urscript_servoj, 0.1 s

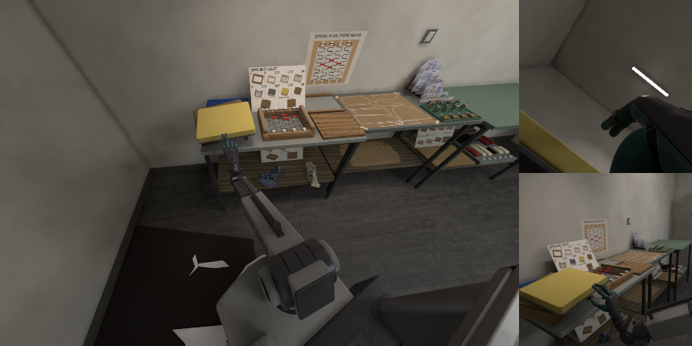R joints 8 62 156 4 83 -14, 761 -106 906, 90 -31 31, -27 19 95, 68, tips 15 6 122, 24 89 123, 6 89 123, -8 32 78, -18 32 70. Torso joints 537. Base. Camera 20 130 1514, 55 -34 -76, -52 -85 0
servoj([0.1399, 1.0823, 0.156, 0.0612, 1.4510, -0.2386])
rq_move(70)
set_thumb([0.015, 0.006, 0.122])
set_index([0.024, 0.089, 0.123])
set_middle([0.006, 0.089, 0.123])
set_ring([-0.008, 0.032, 0.078])
set_little([-0.018, 0.032, 0.070])
set_torso([0.537])
set_base([0.000, 0.000, 0.0000])

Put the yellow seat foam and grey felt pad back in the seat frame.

servoj([0.1444, 1.0720, 0.171, 0.0632, 1.4848, -0.2515])
rq_move(69)
set_ring([-0.008, 0.032, 0.077])
set_base([0.000, 0.000, 0.0001])
